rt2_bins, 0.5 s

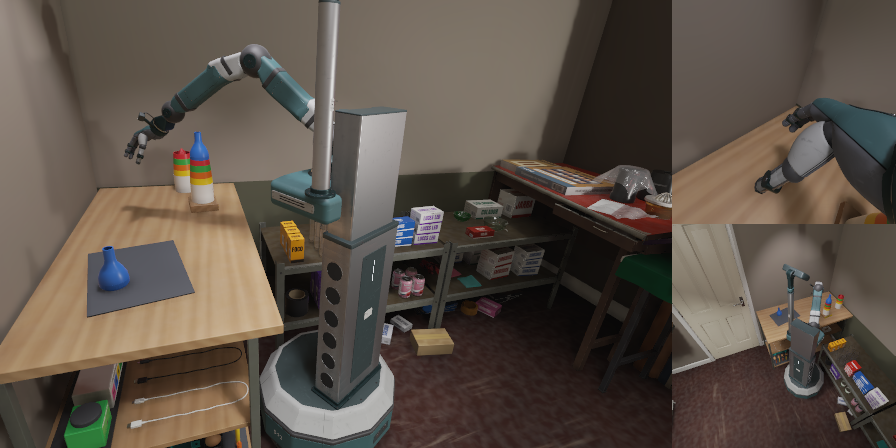R 681 369 1039, 5 50 -87, 100 -9 0, 90, tips 15 -6 124, 21 99 126, 4 100 125. Base. Camera -735 936 1403, 57 -72 -40, -76 -64 6

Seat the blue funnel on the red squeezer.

0 57 190 116 128 127 162 15 128 128 128 128 128 128 128 128 128 128 128 128
